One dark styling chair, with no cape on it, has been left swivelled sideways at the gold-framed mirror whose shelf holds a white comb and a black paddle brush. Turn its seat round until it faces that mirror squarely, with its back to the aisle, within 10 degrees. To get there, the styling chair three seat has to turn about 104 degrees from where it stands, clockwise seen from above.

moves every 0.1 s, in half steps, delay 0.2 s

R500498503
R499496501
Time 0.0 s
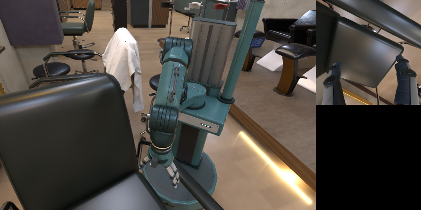C535 R509628337500600500590500455106t500437622i510562623m490562623e519545388

R499490501e499492499
R500480503e499480499
R500470503e501470499
R500462503e501464499
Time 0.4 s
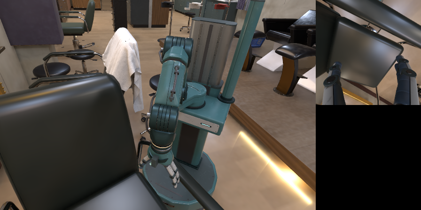C535 R509626337500600500590500455106t500437622i510562623m490562623e519544388

R499454501e500460500
R499446501e500458503
R500452503e500460503
R500460503e500462500
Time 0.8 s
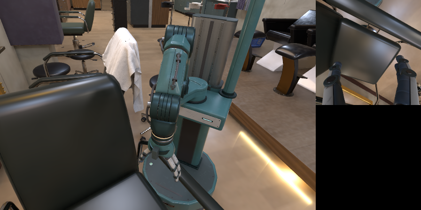C535 R509617337500600500589500455106t500437622i510562623m490562623e519536388

R500462503e499462499
R499458501e499460499
R499460501e500460497
R500460503e501460499
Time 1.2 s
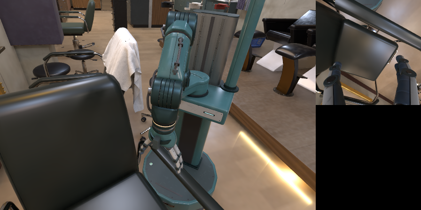C535 R509608337500600500590500455106t500437622i510562623m490562623e519528388

R500460503e500460500
R500458503e500460500
R499458501e499460499
R499458501e499458499
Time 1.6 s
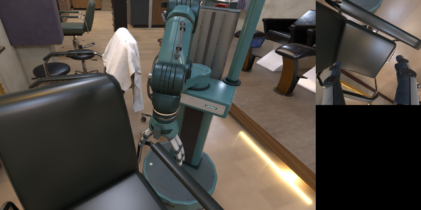C535 R509599337500600500590500455106t500437622i510562623m490562623e519519388

R500456503e500456500
R500456503e500456500
R499456504e500458500
R497456503e500460500
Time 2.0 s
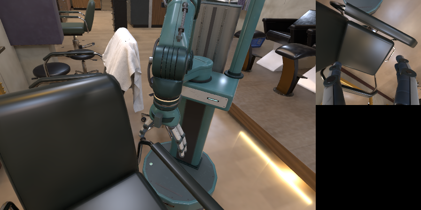C535 R509590337500600500590500455106t500437622i510562623m490562623e519509388

R499462501e500462497
R500460503e500460497
R500458503e500458500
R500456503e500458500
